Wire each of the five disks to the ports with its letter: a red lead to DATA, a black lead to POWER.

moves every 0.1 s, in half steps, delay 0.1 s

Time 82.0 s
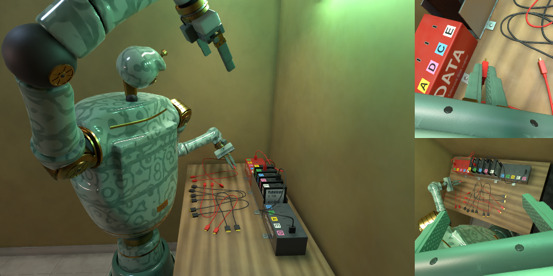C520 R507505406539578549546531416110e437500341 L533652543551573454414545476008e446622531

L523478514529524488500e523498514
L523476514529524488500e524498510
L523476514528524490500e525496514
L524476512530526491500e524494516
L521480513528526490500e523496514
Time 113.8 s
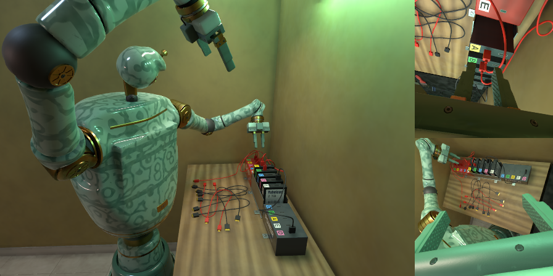C520 R507505406539578550546531416110e437500341 L564617529501586449600501504026e496594552

L412500527527482515500e422466542
L407522521529480515500e419480531
L412530520529478515500e425494518
L423538518527474515500
L436540516525472514500
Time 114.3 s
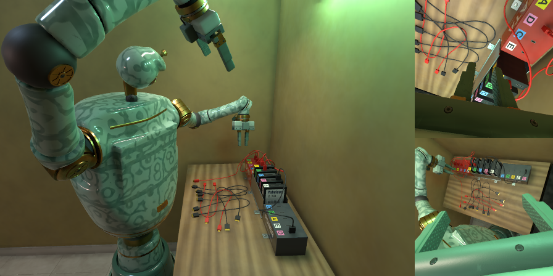C520 R507505406539578550546531416110e437500341 L541618536496596473597510524026e477587561

L445540514524470512500
L450536512522470509500
L453534510518468508500
L455532511515466507500e460514494
L457530510513464506500e463516492
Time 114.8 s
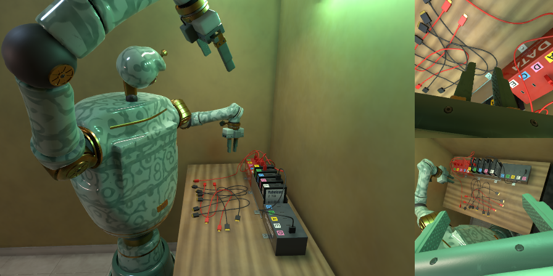C520 R507505406539578550546531416110e437500341 L528627540493599490585511552026e464587562

L460528508512464508500e468506496
L462526507512464510500e473496500
L465524506509464511500
L465522506507464513500
L465520506508466515500
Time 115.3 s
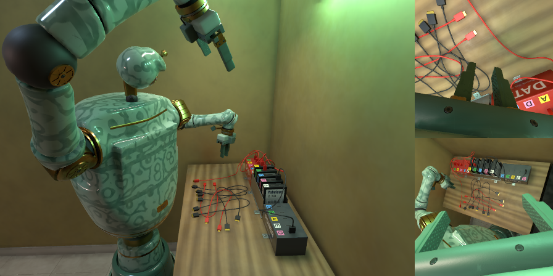C520 R507505406539578549546530416110e437500341 L519634542488599497565510575026e456589561

L467518504509468518500e500482506
L470516503508470521500e509490505
L472514504507472525500e518484508
L472514504508474528500e525472512
L474512504508474528500e526476510
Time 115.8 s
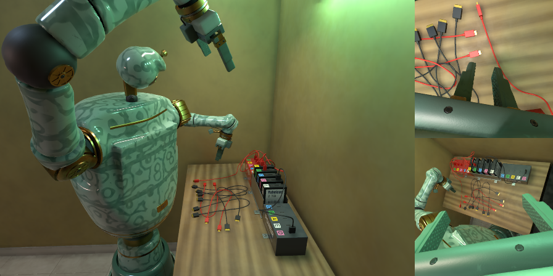C520 R507505406539578550546531416110e437500341 L510639543471596498539513591026e457584563

L472512504509474526540e527482507
L472518502510476528540e529482507
L472526502509478530536e536486505
L470536503509480532500e538502499
L470542503509482532500e539512496
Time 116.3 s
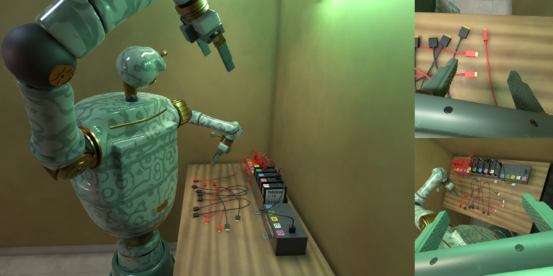C520 R507505406539578549546531416110e436500341 L503644543448585497514512598077e464579565

L470546503509484532500
L470546501508484534500
L470546501508484534500
L472542502509486532500
L476534503507488525500
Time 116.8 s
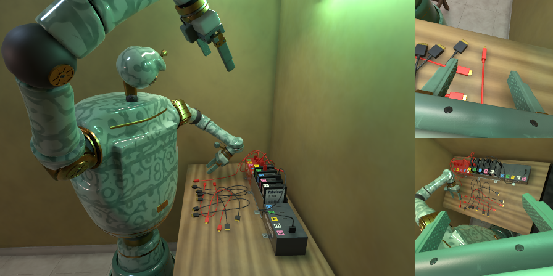C520 R507505406539578549546530416110e436500341 L494657544423563492494504600077e477581563

L482524503505490516500
L491514501503494509500
hold
hold
L498498499
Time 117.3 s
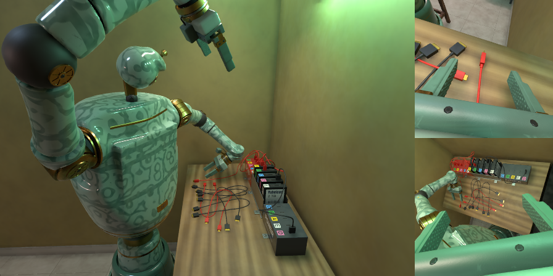C520 R507505406539578549546531416110e437500341 L491661544417554489487500599077e484584561

hold
hold
hold
hold
L486506498500500500460
L470512497500502500460
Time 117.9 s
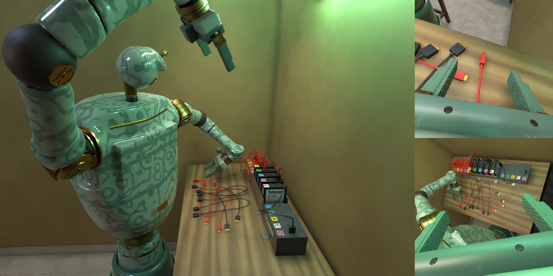C520 R507505406539578549546531416110e437500341 L491661544417554490487500599076e484584561

L458518495498502499460
L454518494498500499485
L458516495
L465514497
L480520498
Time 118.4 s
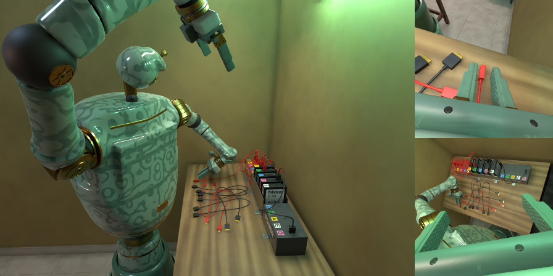C520 R507505406539578550546531416110e437500341 L481666543417554490488501599021e476586562

L490528499
L498528499
L500522500
L500516500
L500512500
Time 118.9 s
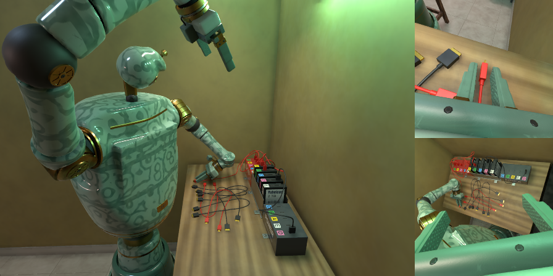C520 R507505406539578549546531416110e437500341 L479672543417554490488501599021e474591560

L500506500
L500504500501500498479
Le490506499
hold
hold
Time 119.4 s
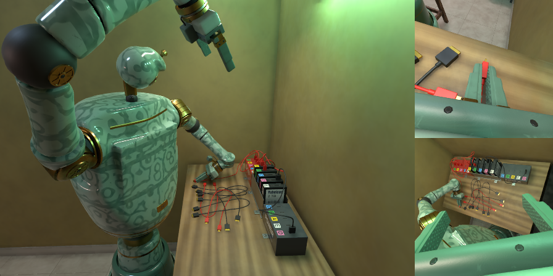C520 R507505406539578550546531416110e437500341 L479673543416554490488500599008e474592559

hold
hold
L501482498500500494500
L504456495499500489500
L514430488501502484500e475440526
L531420474501502477500e464450520
